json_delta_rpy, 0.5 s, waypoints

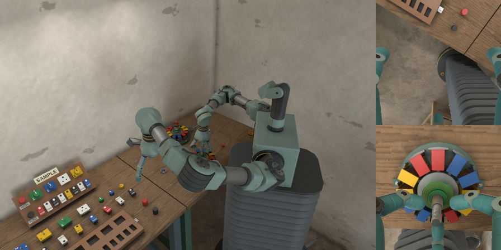R 387 -231 105, 3 1 -100, -86 -51 -3, 37, tips 0 -28 132, 23 12 132, -23 12 132. L 490 262 380, 0 0 -100, 50 -86 0, 142, tips 0 82 147, 71 -41 147, -71 -41 147. Base. Camera 145 1078 1159, 20 -81 -55, -97 -23 -2

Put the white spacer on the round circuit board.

{"right": {"position": {"x": 3.1, "y": -54.1, "z": 140.8}, "rotation": {"roll": 0.0, "pitch": 0.1, "yaw": 0.1}, "grip": 0.29, "thumb": {"thumb_x": 0.0, "thumb_y": -0.4, "thumb_z": 0.0}, "index": {"index_x": 2.3, "index_y": 1.6, "index_z": 0.0}, "middle": {"middle_x": -1.6, "middle_y": 1.5, "middle_z": 0.0}}, "left": {"position": {"x": -0.2, "y": -0.1, "z": 0.2}, "rotation": {"roll": 0.0, "pitch": -0.1, "yaw": -0.5}}, "base": {"forward": 0.0, "left": 0.1, "turn_left": 0.0}}
